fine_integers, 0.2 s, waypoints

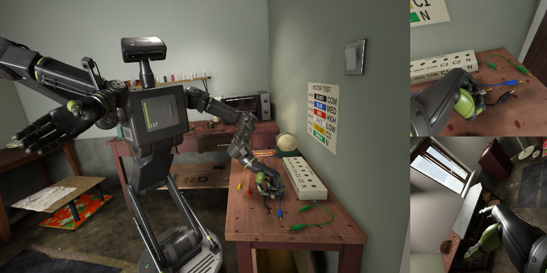R 410 -402 402, 89 -44 -14, -46 -84 -28, 96, tips 15 -12 123, 21 106 124, 4 106 125, -13 107 122, -28 104 102. L 546 153 6, 37 -34 -86, -70 -71 -2, 1, tips 18 -34 106, 19 -57 108, 6 -44 67, -10 -40 60, -21 -39 54. Base. Camera 908 -408 449, -76 59 -27, 64 76 -13
40967,-40183,40170,21297,-8281,19864,9600,1493,-1209,12304,2112,10567,12423,394,10634,12532,-1255,10670,12162,-2816,10437,10222,54586,15335,571,26518,-10986,7297,109,1781,-3402,10606,1875,-5660,10761,598,-4362,6724,-975,-4001,6010,-2092,-3915,5435,0,0,0

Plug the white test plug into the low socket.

40917,-40145,40208,21294,-8286,19872,9600,1492,-1200,12307,2112,10562,12425,393,10631,12533,-1256,10666,12164,-2816,10434,10224,54252,17129,3416,26566,-11038,7354,0,1740,-3677,10501,1886,-5335,10609,598,-4462,6524,-985,-4092,5950,-2055,-3988,5346,-71,61,2
